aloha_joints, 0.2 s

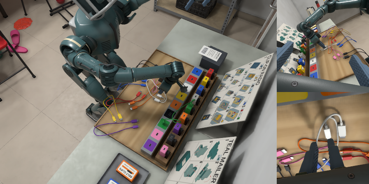R joints 110 16 -108 61 -58 101 37, 520 -119 58, -27 -2 -96, 8 -100 0, 20. L joints 110 58 -86 61 -11 96 -105, 477 287 305, -7 -98 -19, -77 18 -61, 110. Torso joints 205. Base. Camera 774 -768 1081, -29 47 -84, 85 52 0
[1.924, 1.021, -1.496, 1.063, -0.187, 1.678, -1.837, 1.00, 1.916, 0.284, -1.891, 1.057, -1.011, 1.769, 0.648, 0.18, 0.205, 0.000, 0.000, 0.000]

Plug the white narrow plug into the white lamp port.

[1.924, 1.021, -1.496, 1.063, -0.187, 1.678, -1.837, 1.00, 1.896, 0.300, -1.902, 1.059, -1.022, 1.760, 0.639, 0.18, 0.205, 0.000, 0.000, 0.000]
